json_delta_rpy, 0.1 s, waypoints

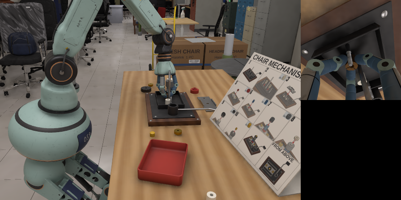R 367 150 884, 9 -20 -98, 73 -65 20, 16, tips 0 -16 146, 15 8 146, -14 8 146. Base. Camera 454 -907 1304, -14 91 -39, 99 15 0

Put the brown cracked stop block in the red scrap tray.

{"arm": {"position": {"x": 0.0, "y": 0.0, "z": 10.0}, "rotation": {"roll": 0.0, "pitch": 0.0, "yaw": 0.3}, "grip": 0.01, "thumb": {"thumb_x": 0.0, "thumb_y": 12.1, "thumb_z": -6.2}, "index": {"index_x": -14.1, "index_y": -6.9, "index_z": -7.9}, "middle": {"middle_x": 14.2, "middle_y": -8.5, "middle_z": -8.2}}, "base": {"forward": -0.2, "left": -0.1, "turn_left": 0.0}}
